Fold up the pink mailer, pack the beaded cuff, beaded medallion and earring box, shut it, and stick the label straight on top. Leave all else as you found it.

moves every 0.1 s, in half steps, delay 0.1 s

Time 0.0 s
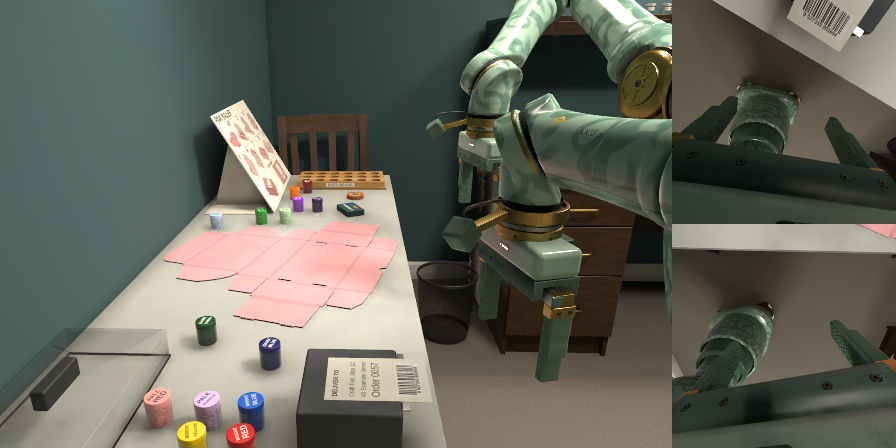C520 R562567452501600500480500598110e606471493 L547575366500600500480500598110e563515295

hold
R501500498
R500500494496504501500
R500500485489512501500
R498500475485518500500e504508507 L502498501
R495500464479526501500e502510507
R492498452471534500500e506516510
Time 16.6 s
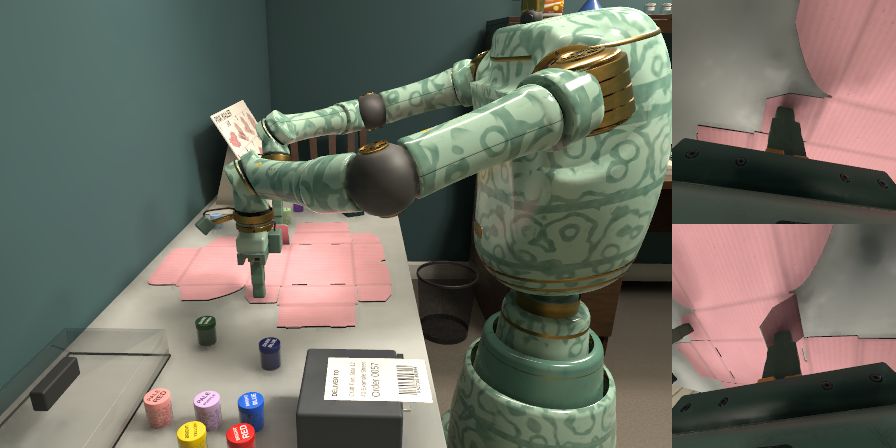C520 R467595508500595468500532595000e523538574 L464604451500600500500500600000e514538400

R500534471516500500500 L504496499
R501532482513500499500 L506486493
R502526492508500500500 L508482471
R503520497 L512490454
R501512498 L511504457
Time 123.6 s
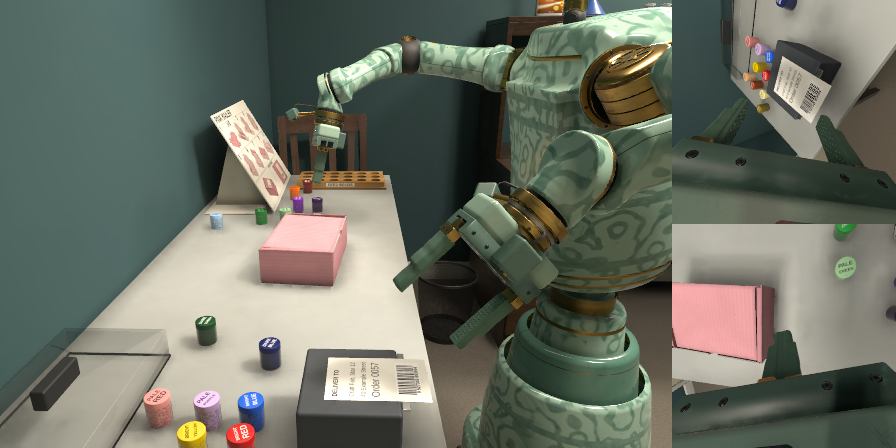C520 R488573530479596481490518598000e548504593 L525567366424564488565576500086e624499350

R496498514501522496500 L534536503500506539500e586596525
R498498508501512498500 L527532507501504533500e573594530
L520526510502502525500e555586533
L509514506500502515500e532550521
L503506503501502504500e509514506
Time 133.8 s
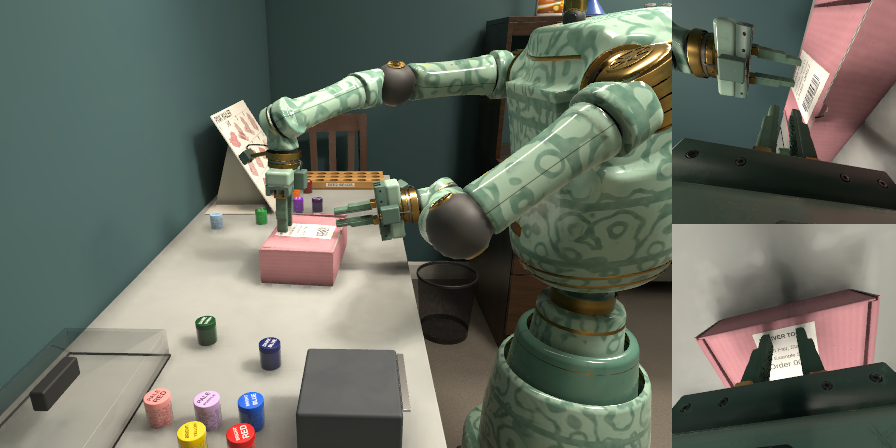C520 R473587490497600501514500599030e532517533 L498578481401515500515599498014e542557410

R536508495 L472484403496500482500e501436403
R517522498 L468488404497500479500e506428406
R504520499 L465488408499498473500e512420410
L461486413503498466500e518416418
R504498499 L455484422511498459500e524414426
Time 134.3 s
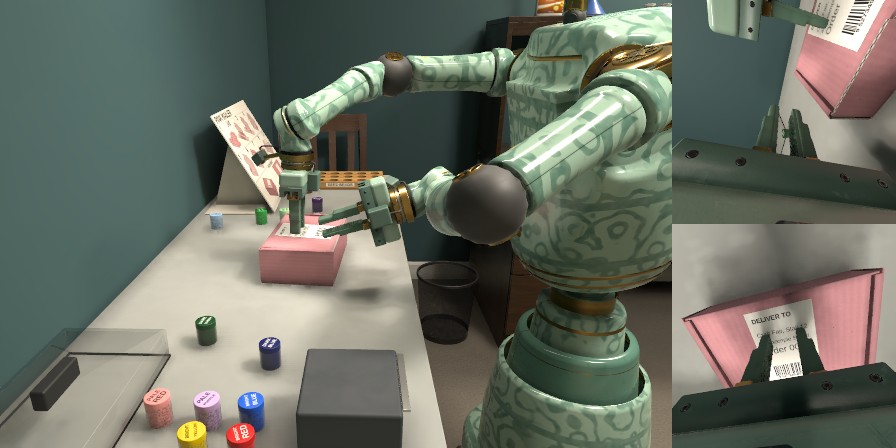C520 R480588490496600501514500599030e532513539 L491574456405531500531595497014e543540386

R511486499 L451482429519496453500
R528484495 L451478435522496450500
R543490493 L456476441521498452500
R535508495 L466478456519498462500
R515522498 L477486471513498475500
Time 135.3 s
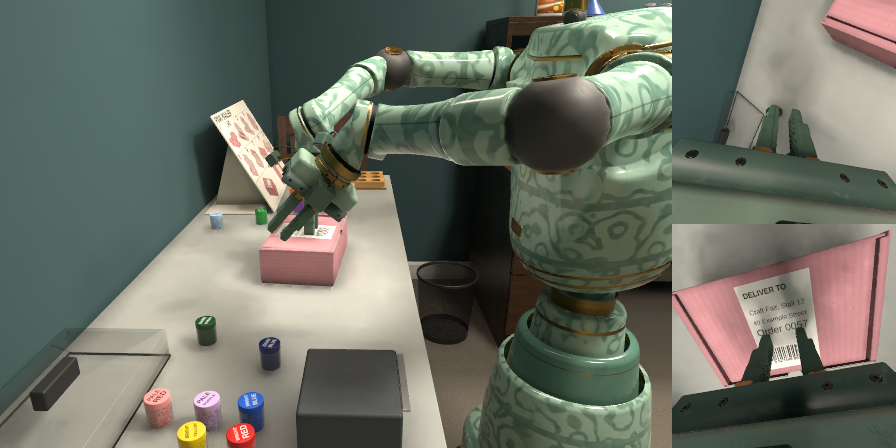C520 R487588488496600500514500599030e531510543 L475567433434574510575565515014e552516368

R543490493
R535508495
R517522498
R504520501
R502508501
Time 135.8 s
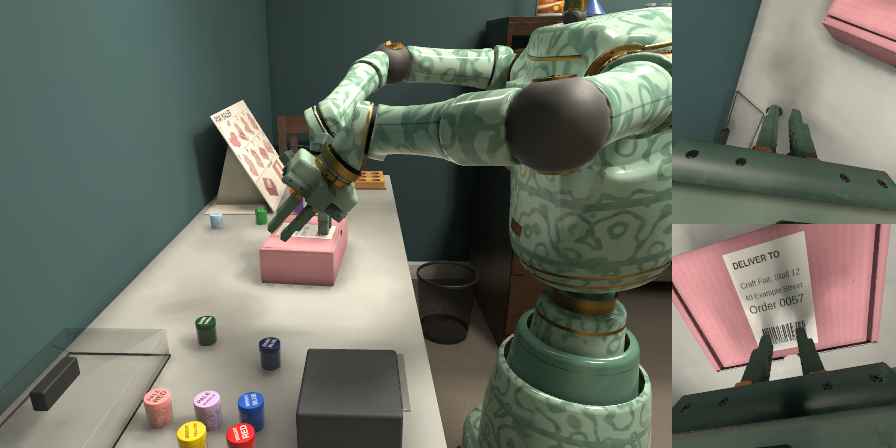C520 R494588487496600500514500599030e532508546 L475567433434574510575565515014e552516368

R502510501
hold
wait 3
L498500501
hold
hold
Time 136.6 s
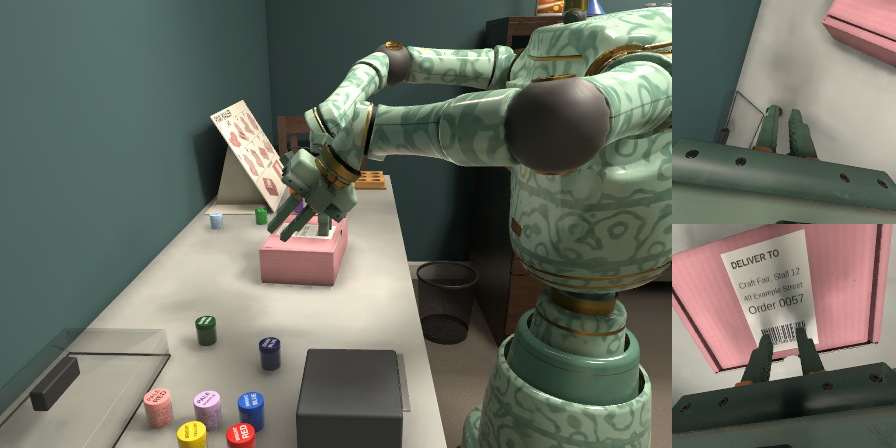C520 R494588487496600501514500599030e532508545 L475567433434574509575565515014e551516368

hold
R502490501 L500498494502496494540
R501470502 L499494487505492489540
R504444518498500501500e506456524 L497486479507486481538
R509434537497500505500 L497482472509480473500
R513442566495500509500 L496480470508478471500
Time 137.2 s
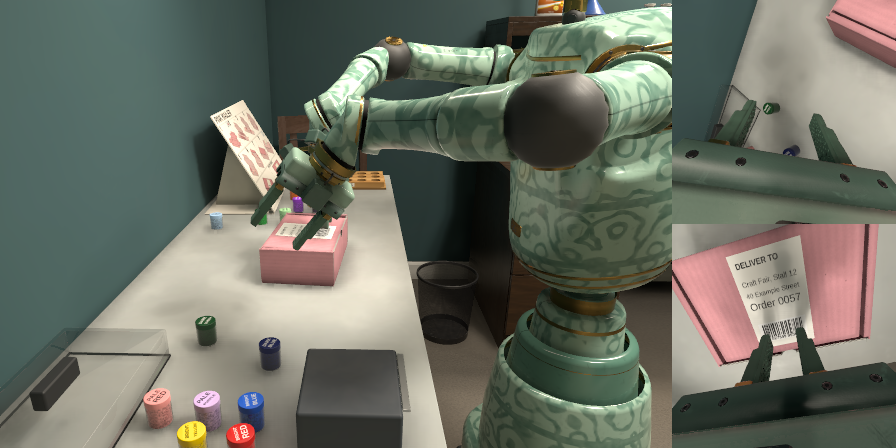C520 R494583489496600500514501599030e532503548 L474566430439579508578558522070e551515369

R515460589495500511500 L496484470508480471500
R519468600493500512500 L498488477506484477500
R520468603492500514500 L500490484504490485500
R520468603492500514500 L500494492502496492500
R520470603493500512500
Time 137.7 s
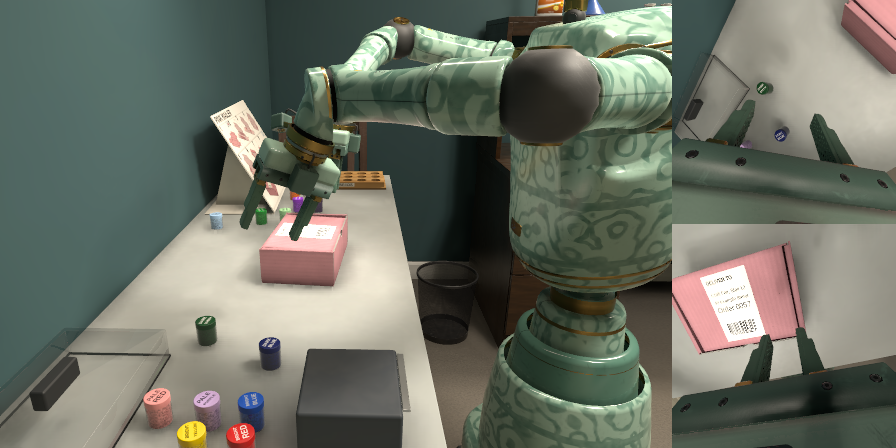C520 R498571511485599494513508599030e540493575 L473563424457590506585538538070e549510371

R520470603494500513500
R519472598494500513500
R517478577495500509500
R511484553497500505500
R505492526
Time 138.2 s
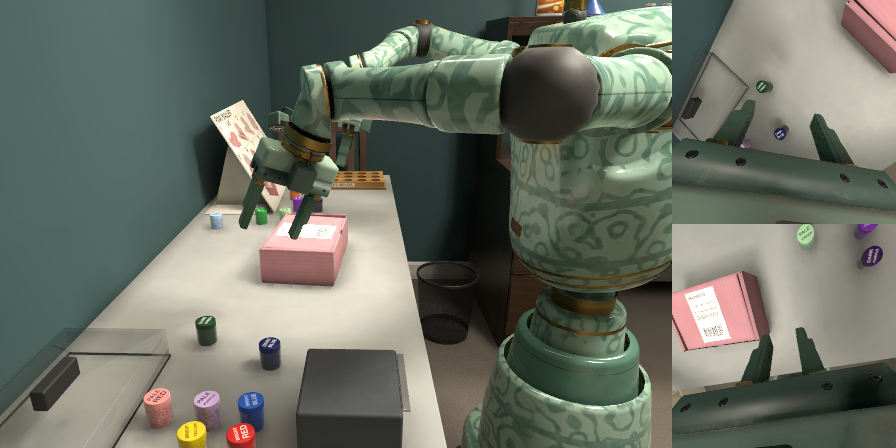C520 R503564536473595487512517598030e558494601 L473562424458591506585537538070e549510371

hold
hold
hold
hold
hold
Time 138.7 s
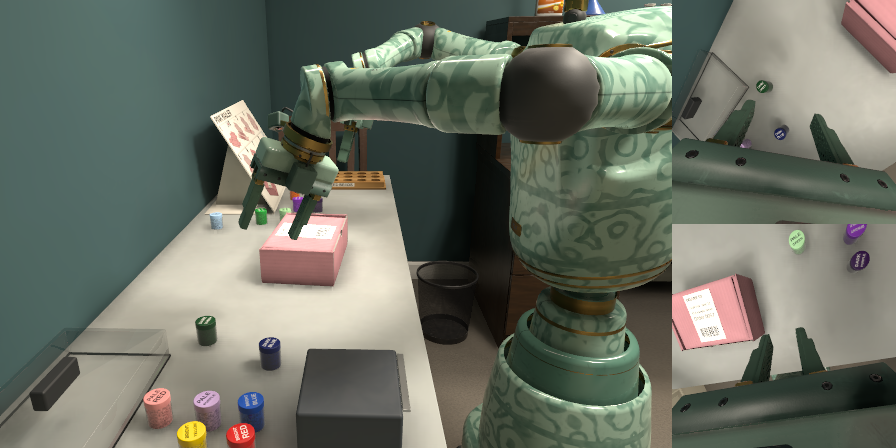C520 R504563539473595486512517598030e561495604 L473562423458591506585537538070e549510371

hold
hold
hold
hold
hold
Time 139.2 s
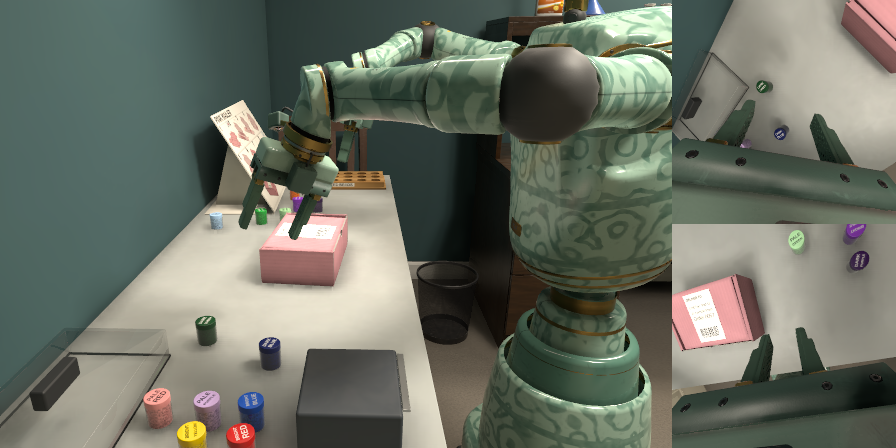C520 R504563539473595487512517598030e561495604 L473562423458591506585537538070e549510371

done
